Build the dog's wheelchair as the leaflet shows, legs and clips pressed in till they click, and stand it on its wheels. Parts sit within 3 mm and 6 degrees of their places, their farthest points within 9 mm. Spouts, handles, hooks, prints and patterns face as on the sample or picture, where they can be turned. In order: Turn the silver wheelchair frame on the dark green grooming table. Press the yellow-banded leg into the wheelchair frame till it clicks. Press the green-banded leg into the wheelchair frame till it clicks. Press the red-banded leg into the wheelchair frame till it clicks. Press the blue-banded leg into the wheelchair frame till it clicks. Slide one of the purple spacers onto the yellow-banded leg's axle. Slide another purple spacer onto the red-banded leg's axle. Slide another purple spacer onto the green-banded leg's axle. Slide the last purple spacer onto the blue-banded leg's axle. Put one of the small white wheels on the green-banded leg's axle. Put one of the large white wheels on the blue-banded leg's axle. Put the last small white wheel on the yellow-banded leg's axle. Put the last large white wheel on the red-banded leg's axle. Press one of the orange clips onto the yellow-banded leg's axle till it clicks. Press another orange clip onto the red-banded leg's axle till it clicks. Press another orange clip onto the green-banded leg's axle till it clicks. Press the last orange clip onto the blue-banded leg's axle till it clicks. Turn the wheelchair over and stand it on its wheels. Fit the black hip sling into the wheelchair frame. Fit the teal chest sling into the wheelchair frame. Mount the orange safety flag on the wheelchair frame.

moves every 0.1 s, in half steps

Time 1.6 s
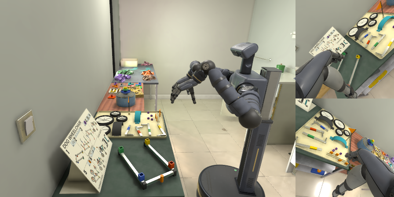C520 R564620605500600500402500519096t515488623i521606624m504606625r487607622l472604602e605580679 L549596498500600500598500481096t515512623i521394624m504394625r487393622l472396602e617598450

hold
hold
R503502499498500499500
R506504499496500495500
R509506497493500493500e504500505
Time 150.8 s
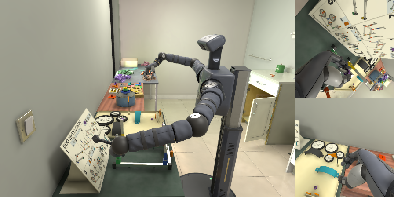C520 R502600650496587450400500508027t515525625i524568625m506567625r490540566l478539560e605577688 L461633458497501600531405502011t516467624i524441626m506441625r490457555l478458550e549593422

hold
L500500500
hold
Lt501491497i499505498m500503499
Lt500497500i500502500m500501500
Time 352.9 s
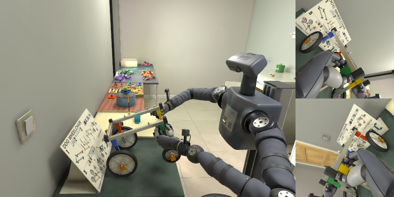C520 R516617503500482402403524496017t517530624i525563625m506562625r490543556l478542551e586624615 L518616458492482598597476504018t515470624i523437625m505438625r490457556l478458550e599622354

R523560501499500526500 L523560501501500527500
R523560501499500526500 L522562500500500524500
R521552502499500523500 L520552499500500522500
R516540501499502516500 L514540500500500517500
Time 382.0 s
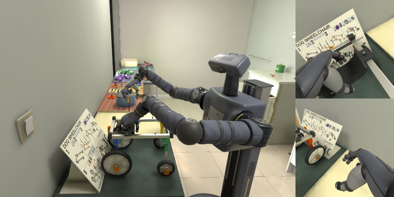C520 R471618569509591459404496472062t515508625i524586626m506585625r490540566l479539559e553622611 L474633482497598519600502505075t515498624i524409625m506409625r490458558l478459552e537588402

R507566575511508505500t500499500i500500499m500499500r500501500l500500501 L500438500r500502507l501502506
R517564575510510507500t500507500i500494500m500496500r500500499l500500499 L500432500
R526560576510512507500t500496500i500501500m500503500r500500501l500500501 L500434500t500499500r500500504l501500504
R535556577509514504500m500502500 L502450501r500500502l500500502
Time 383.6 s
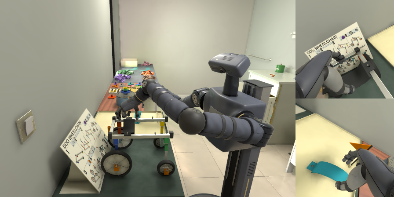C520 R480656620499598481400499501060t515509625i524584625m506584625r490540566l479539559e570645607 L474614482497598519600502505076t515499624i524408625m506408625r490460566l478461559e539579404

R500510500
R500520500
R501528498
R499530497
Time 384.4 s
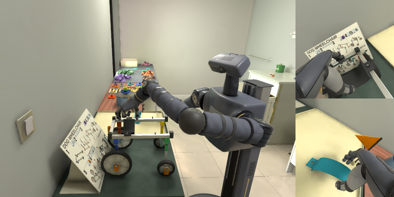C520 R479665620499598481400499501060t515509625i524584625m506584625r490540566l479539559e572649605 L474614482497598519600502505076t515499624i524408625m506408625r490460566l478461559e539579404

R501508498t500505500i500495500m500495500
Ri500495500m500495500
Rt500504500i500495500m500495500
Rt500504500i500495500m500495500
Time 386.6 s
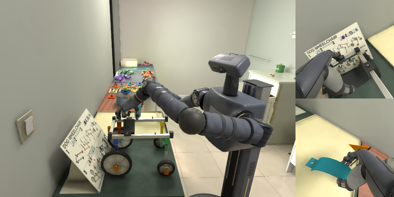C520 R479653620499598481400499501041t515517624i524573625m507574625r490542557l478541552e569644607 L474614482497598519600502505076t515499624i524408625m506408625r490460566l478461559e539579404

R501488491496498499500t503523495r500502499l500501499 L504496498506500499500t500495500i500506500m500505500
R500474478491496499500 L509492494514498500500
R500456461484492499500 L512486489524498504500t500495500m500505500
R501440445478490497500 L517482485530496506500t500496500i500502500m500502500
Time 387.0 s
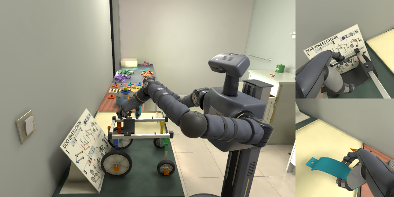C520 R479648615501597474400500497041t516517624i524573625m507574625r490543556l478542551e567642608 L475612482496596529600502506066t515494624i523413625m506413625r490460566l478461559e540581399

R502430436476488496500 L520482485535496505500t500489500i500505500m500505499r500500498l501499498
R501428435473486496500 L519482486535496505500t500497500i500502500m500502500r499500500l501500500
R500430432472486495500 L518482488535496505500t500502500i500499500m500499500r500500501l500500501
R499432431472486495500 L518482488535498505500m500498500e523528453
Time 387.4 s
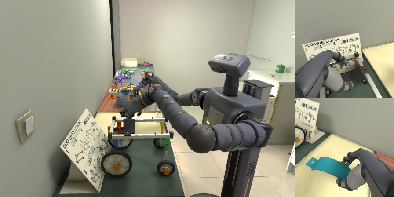C520 R480632599507590456401502487041t516517624i524573625m507573625r490543556l478542551e562636609 L479608480490584553599504511059t515489624i523416625m506415625r490460566l479461559e544588387

R501436428470488494500 L519484486535498505500m500499500
R500438425468488493500e481474504 L519482486534496506500
R500444422468488493500 L520484489533496505500
R501448421468488493500 L520484489534496504500
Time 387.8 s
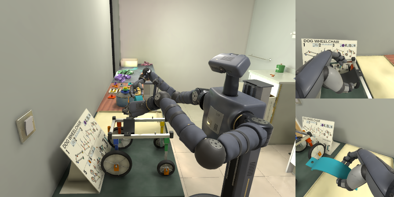C520 R480618582517577438403503477041t516517624i524573625m507573625r490543556l478542551e557631610 L483603478485567573599506515063t515492624i524414625m506414625r490460566l478461560e550596377

R500452418467490492500 L518486488535498505500
R500456415468494490500 L518484488535498505500
R502460412468496490500 L520484489535496505500
R505462411465498491500 L518484491535496505500
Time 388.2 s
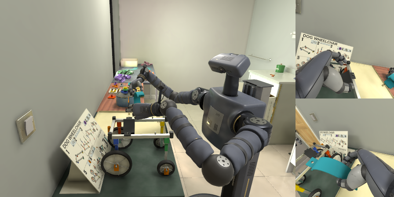C520 R481608562526559423404503471041t516517624i524573625m507573625r490543556l478542551e552631607 L487599476481545588598505519063t515492624i524414625m506414625r490460566l478461560e555606371

R505464411465500491500 L517486492535496505500
R505466411467502492500 L517486492534496506500e521552487
R508466411468504490500 L518486491534496506500e520554492
R510466410468504490500 L518484491535498505500e519566501
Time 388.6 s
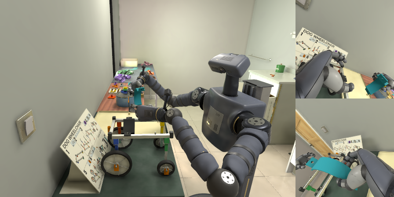C520 R482599542528536411404503471041t516517624i524573625m507573625r490543556l478542551e549638602 L491595474477519595597504523063t515492624i523414625m506414625r490460566l478461560e559618368

R512470409467506492500 L518484491535498505500e518574510
R513474407467506492500 L519486494534496506500e516576516
R514480405467506492500 L519486494535496505500
R514486405467506492500 L517484492534496504500
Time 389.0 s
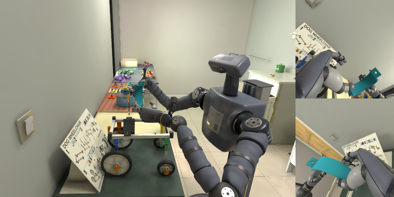C520 R485592521526511404403502474041t516517624i524573625m507573625r490543556l478542551e547646596 L495590473474492596597501526063t515492624i524414625m506414625r490460566l478461560e563635371

R518494403465504491500 L513488495527496504500
R518500406466502494500 L508492498519498504500
R516504424472502495500 L502496508
R511506445481502496500 L495496521
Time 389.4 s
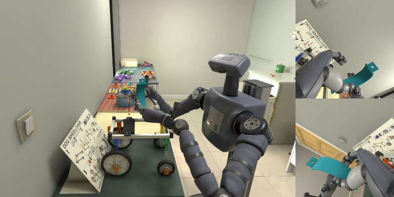C520 R489591501524485404403501475041t516517624i524573625m507573625r490543556l478542551e546657586 L497588472473477594596499527063t515492624i523414625m506414625r490460566l478461560e564645377

R508504471489500498500 L489490541
L485486558e456498550
L483486564e454496556
R499500502 L484486559e457496556
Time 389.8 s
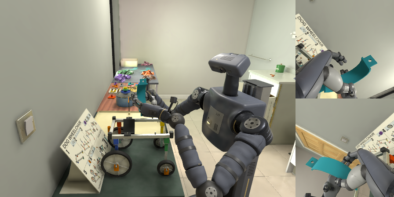C520 R490591497524481405403501475041t516517624i524573625m507573625r490543556l478542551e546659584 L494585484473478594596499527063t515492624i523414625m506414625r490460566l478461560e556645388

L490488544e468496543
Re500494507 L494492527e482498526
L497496512
hold
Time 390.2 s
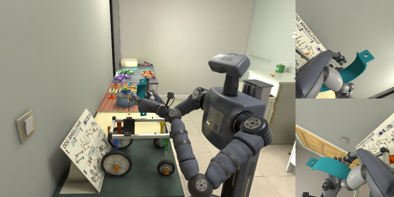C520 R490591497524481405403501475041t516517624i524573625m507573625r490543556l478542551e546658585 L492583491473478594596499527063t515492624i524414625m506414625r490460566l478461560e551644394

hold
hold
L499500504
L499500509
L497498512501500498500
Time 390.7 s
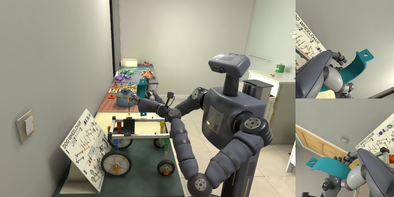C520 R490591497524481405403501475041t516517624i524573625m507573625r490543556l478542551e546658585 L492583491473478594596499527063t515492624i523414625m506414625r490460566l478461560e550644395

L495498514
L497498512501500498500
L499498509t500496500i500505500m500504500
Rt501523495i499489498m499489496 L499498504t500495500m500505500
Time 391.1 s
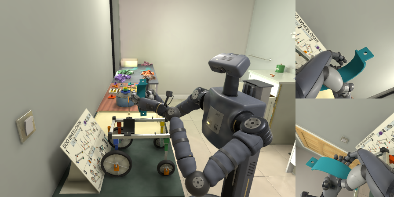C520 R490591497524481405403501475041t516517624i524573625m507573625r490543556l478542551e546658585 L491583494473477594596498527062t515492624i523415625m506415625r490460566l478461560e549644398

Lt500495500i500505500m500505500
Lt500496500i500505500m500505500
Lt500496500i500505500m500505500
Lt500496500i500505500m500505500
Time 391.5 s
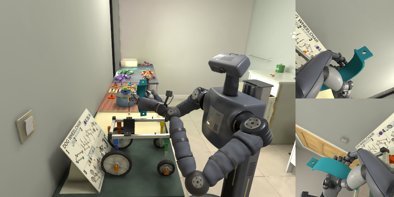C520 R490591497524481405403501475041t516517624i524574625m506573625r490543556l478542551e546658585 L491583494473477594596498527049t515486624i523422625m506422625r490460566l478461560e549644399

Lt500496500i500505500m500505500
Lt500496500i501500500m500505500
Rt501518497i499492499m500492498 Li500501500m500502500
Rt500506499i500497499m500497499 Lt501489498i499505499m500505498r500500498l501500498
Rt500499500i500501500m500501500 Lt501481496i499510498m500509497r500500497l501500497
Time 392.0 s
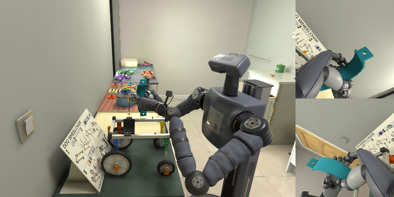C520 R490591497524481405403501475042t515516624i524574626m506574625r490543556l478542551e546658585 L491583494473477593596498527044t515483625i524424625m506424626r490460566l479461560e549644399

Rt500498500i500502500m500502500 Lt501479495i499511498m500510497
R499500502t500497500i500503500m500503500 Lt501478495i499512498m499511497r500500497l501500497
R498500506t500496500i500504500m500504500 Lr500500497
R497502515t500492500i500510500m500510500r500498504l501498503 Lt502479496m499512497r500500497l501500498
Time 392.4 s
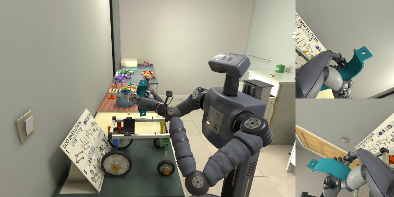C520 R489591498524481405403501475049t515513624i524577625m506577625r490543556l478542551e546658585 L491583494473477593596498527042t515482624i524425625m506425625r490460562l479461556e549644399

R494506530t500494500r500499503l500499503 Lr500500497l500500498
R491510542t500497500r500498507l501498506
R489510548r500499504l500499504 Lt502478495m500511497r500500497l500500498
R488508545
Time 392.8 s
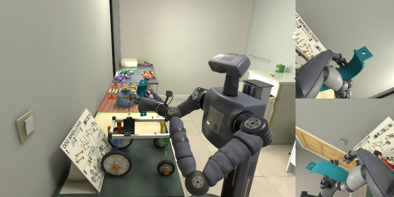C520 R487593506524481405403501475063t515507624i524586626m506586625r490541562l478540556e550659586 L491583494473477594596498527042t515482624i523426625m506426625r491460559l479461554e549644399

R492506533r500500502l500500502
R496504519r500500502 Lr499499499l500499499
R499502509r500500502l501500502
Rr500500502
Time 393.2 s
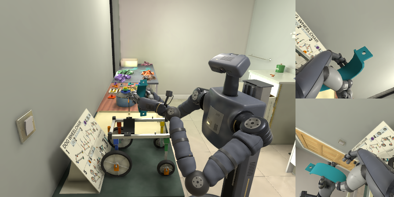C520 R486594511524481405403501475063t515508624i524586626m506586625r490541564l478540558e551660587 L491583494473477593596498527042t515482624i523426625m506426625r490459557l479460552e549644399

Lr500499499l500499499
Rr500499501
R500498500 L500500500498500499500
R499498504508500503500 L503502499494500498500r500498499l500499499
R499498509517502504500 L505508496487500498500
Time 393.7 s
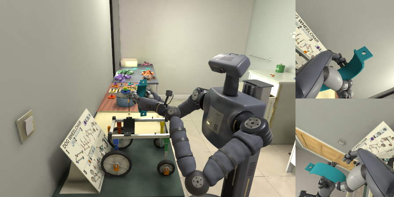C520 R486594512524483404403501475063t515508624i524586626m506586625r490540566l479540559e551659588 L491583494473479594596498528042t515482624i523426625m506426625r490458556l478459551e549643398

R497496515524502507500 L509512494476502496500e494452455
R498494518532502510500 L513516492469504496500
R497494515535500509500 L514518490465504495500
R495494514535500509500 L513518492463504494500
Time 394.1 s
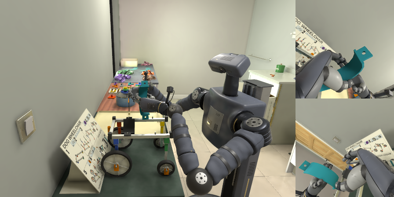C520 R485594515524506403403500476063t515508624i524586626m506586625r490540566l479540559e548649595 L493588493474501597597500526042t515482624i523426625m506426625r490457556l478458550e548631388

R494494513535498509500 L513518492465504495500
R492494512535498509500 L512520493465504495500e499430470
R490494510534498511500 L512518493465506495500
R488496514532496510500 L513518492463504494500
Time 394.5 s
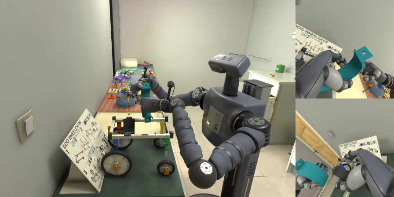C520 R483594518523534409403499475063t515508624i524586626m506586625r490540566l479540559e543635601 L496593491478528593598503522042t515482624i523426625m506426625r490457556l478458550e547617382

R484498516532496510500 L513518492463504494500
R483498518534496511500 L513518495465504495500
R483500522534498511500 L512518496466504494500
R480504525534498511500 L512520496465504495500
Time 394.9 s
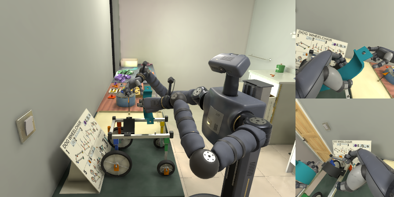C520 R480594523522557421404499472063t515508624i524586626m506586625r490540566l479540559e538625601 L499598489482553583598504518042t515482624i523426625m506426625r490457556l478458550e546605381

R478508529535496509500 L512518496465504495500e497446505
R480510530535496509500 L512518496465504495500
R481512531534496511500 L511518495465504495500
R483514532532496510500 L512520496463504494500
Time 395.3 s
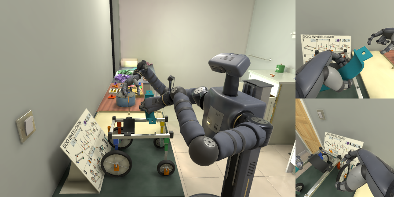C520 R475598530519577440405499469063t515508624i524586626m506586625r490540566l479540559e534619600 L502604488487574566599505514042t515482624i523426625m506426625r490457556l478458550e545594383

R485512526527496506500 L512520496463504494500
R489508519520496506500 L512522496466504494500
R496504509512498503500 L514522497466504494500
L511520498465504495500
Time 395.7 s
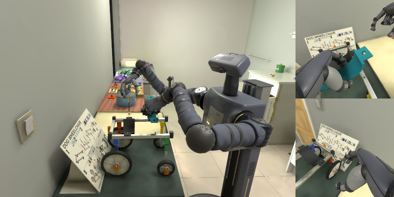C520 R472600535517587453406500466063t515508624i524586626m506586625r490540566l479540559e532616599 L505609486493590544599503510042t515482624i523426625m506426625r490457556l478458550e543586389

R500500500 L511520498465504495500
R500500500 L511524498467504495500
L510530500475502498500
L506534499484502499500e496492517
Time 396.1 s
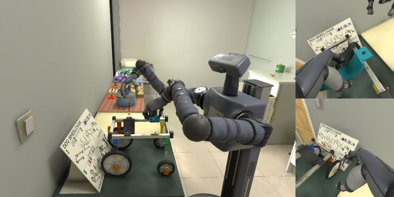C520 R472600535517587453406500466063t515508624i524586626m506586625r490540566l479540559e532616599 L507615485496598521600502507042t515482624i523426625m506426625r490457556l478458550e541581396

L503538499
L501540498
L501540498
L500538500
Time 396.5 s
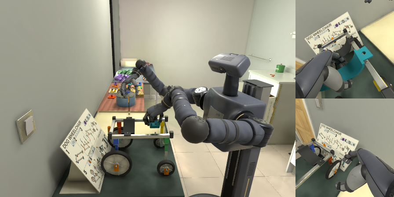C520 R472600535517587453406500466063t515508624i524586626m506586625r490540566l479540559e532616599 L508624485497598518600502506042t515482624i523426625m506426625r490457556l478458550e540584396

L500528500
L502518501
L500508500
hold
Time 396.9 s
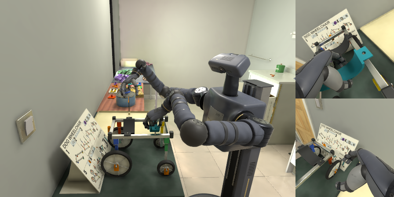C520 R472600535517587453406500466063t515508624i524586626m506586625r490540566l479540559e532616599 L508629485497598518600502506042t515482624i523426625m506426625r490457556l478458550e540587396

hold
L501504498
L501510498
L499516497498498499500
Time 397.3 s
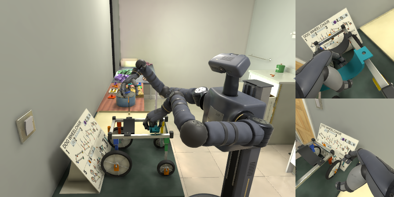C520 R472600535517587453406500466063t515508624i524586626m506586625r490540566l479540559e532616599 L508630485497598518600502506042t515482624i523426625m506426625r490457556l478458550e540588396

L499516497
L500516500
L500516500
L500516500
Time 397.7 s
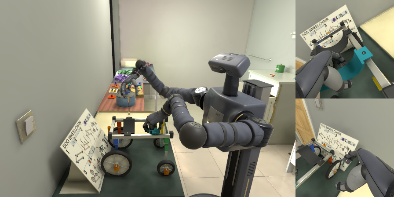C520 R472600535517587453406500466063t515508624i524586626m506586625r490540566l479540559e532616599 L507634484497598518600501507042t515482624i523426625m506426625r490457556l478458550e539589396

L500512500
L500506500
hold
L501500498
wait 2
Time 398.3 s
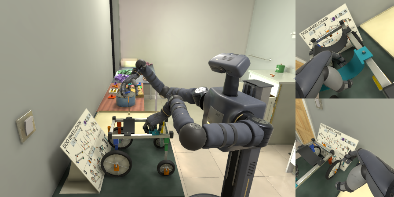C520 R472600535517587453406500466063t515508624i524586626m506586625r490540566l479540559e532616599 L507635484497598518600501507042t515482624i523426625m506426625r490457556l478458550e539591396

hold
R494506530496504502500t500508500i499492500m500492500 L500502500
R487514561493506503500t500512500i499488500m500488500 Lt502483497i499508499m500508498
R485520586492510502500t500511500i500488500m500488500 Lt501494500i500503500m500503500
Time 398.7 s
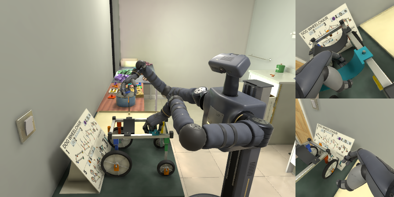C520 R470602544515585450405498469046t515516625i523577626m506577625r490540566l479540559e536617602 L507636484497598518600501507042t515482624i523425625m506425625r490457556l478458550e539591396

R482526597492512502500t500510500i500488500m500488500 L502500501t500501500i500499500m500499500
R478528599493512503500t500510500i500488500m500488500 Lt500502500i500498500m500498500
R475530597496512502500t500510500i500494500m500495500 Lt500503500i500497500m500497500
R475530597499512502500t500505500i500495500m500495500 Lt500504500i500496500m500496500
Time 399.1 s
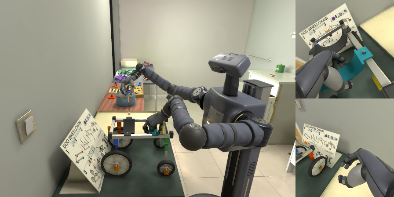C520 R465609566508583445402496479023t515527625i524565626m506566625r490540566l479540559e548616610 L508636484497598518600501507048t515486625i524423625m506423626r490457556l478458550e539591396

R476528600499512502500t500504500 L500498500t500505500i500494500m500494500r500502504l500502504
R480528600498512499500t500502499i500497499 L500490500i500495500r500501504l500501503
R486528599498510499500t500510497i499494498m500495498r500501498l500500499 L500476500r500502507l501502506e504480498
R491532598497510501500t500502500i500499500m500499500r500500501l500500501 L500454500r500500504l501501503
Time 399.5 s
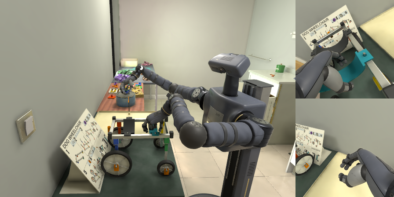C520 R461615588504582442401495487012t515534623i523560624m506561624r490540565l479540559e552615612 L507632484497598518600501507058t515490625i524417625m506417625r490459562l478460555e539589396

R496534599496510502500i500501501r500500501e513496506 L500438500i500499500m500499500r500500503l500500502
R500536599496510502500m500502501 L502430501r500500502l500500502
R500538599496512502500 L502432501
R501540598496512502500i500501500 L500450500r500500502
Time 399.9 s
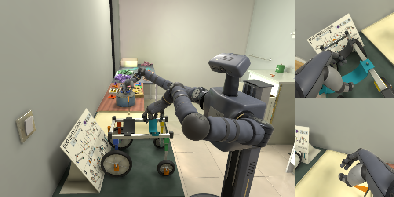C520 R460623611497579439400493496016t515531624i523562626m506562625r490540566l479539560e553615612 L508617484497598518600502507058t515490625i524417625m507417625r490459564l478461558e541581397

R503538594496510502500 L500470500r500500502l500500502
R503534584496510502500 L498486499r500501501
R504530573497508501500 Lr500501501l501500501
R504526561499506502500 L501500498
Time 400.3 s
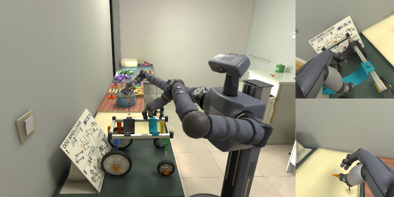C520 R461631629492577437400492503016t515531624i523563626m506563625r490540566l479539560e547614609 L507615484497598517600501507059t515490625i524417625m507417625r490460566l479461559e541579397

R503520546499506502500
R501514530
R501504513
hold
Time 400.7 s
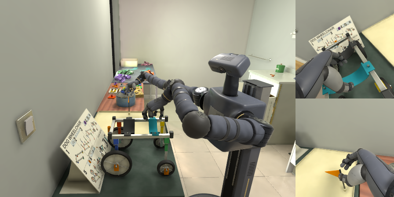C520 R461633634490576436401491505016t515531624i523563626m506563625r490540566l479539560e540607606 L507615484497598518600501507059t515490625i524417625m507417625r490460566l479461559e541579397

R500500500
hold
R498502499
R497510491
R497518483
